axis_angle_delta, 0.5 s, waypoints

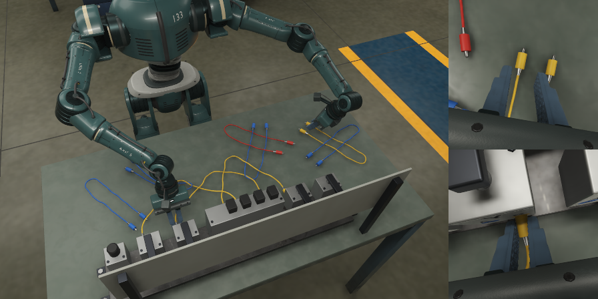R 634 -122 54, 47 0 -88, 2 -100 1, 12. L 405 482 69, -43 -25 -87, -52 86 1, 28. Base. Camera 1151 -148 1056, -59 21 -78, 34 94 0

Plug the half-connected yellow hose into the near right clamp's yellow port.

right position: -0.3 -0.1 0.1; rotation: 0.15 -0.98 0.17 1.5; gripper: 0.0
left position: 0.2 0.0 -0.1; rotation: -0.13 0.99 0.01 0.1
base: 0.0 0.0 0.0
